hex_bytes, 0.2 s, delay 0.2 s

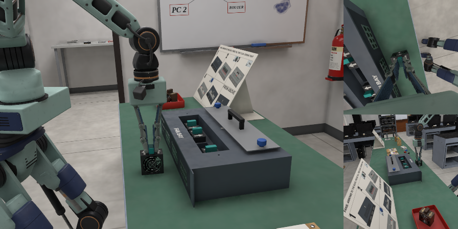R -72 337 759, 0 100 -1, -99 0 -13, 13. Camera 332, -1 32 95, 100 4 0

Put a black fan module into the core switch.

80180169C8007FF839FF6
